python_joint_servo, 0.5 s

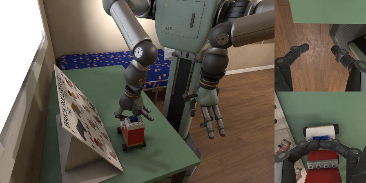R joints 97 -9 -123 71 -72 21 23, 513 11 77, -10 -19 -98, -82 57 -3, 0, tips 0 -9 130, 23 100 132, 0 5 131, -23 99 132. L joints 113 53 -126 134 -68 -2 -138, 379 252 130, -1 0 -100, -56 -83 0, 44, tips 0 32 145, 23 -103 129, 0 -30 147, -23 -103 129. Torso joints 682. Base. Camera 928 355 530, -70 -51 -50, -62 79 5
right.servo_j([1.701, -0.153, -2.141, 1.242, -1.263, 0.369, 0.410])
right.gripper.move(0.000)
right.move_thumb(0.000, -0.009, 0.130)
right.move_index(0.023, 0.100, 0.132)
right.move_middle(0.000, 0.005, 0.131)
right.move_ring(-0.023, 0.099, 0.132)
left.servo_j([1.964, 0.921, -2.193, 2.331, -1.193, -0.031, -2.407])
left.gripper.move(0.044)
left.move_thumb(0.000, 0.032, 0.145)
left.move_index(0.023, -0.103, 0.129)
left.move_middle(0.000, -0.030, 0.147)
left.move_ring(-0.023, -0.103, 0.129)
torso.move(0.682)
base.move(0.000, 0.000, 0.000)

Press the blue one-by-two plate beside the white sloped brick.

right.servo_j([1.705, 0.048, -2.071, 1.526, -1.098, 0.122, 0.494])
right.move_thumb(0.000, -0.007, 0.128)
right.move_index(0.023, 0.098, 0.133)
right.move_middle(0.000, 0.001, 0.128)
right.move_ring(-0.023, 0.097, 0.134)
left.servo_j([1.964, 0.924, -2.195, 2.330, -1.192, -0.031, -2.411])
left.move_middle(0.000, -0.031, 0.146)
left.move_ring(-0.023, -0.102, 0.130)
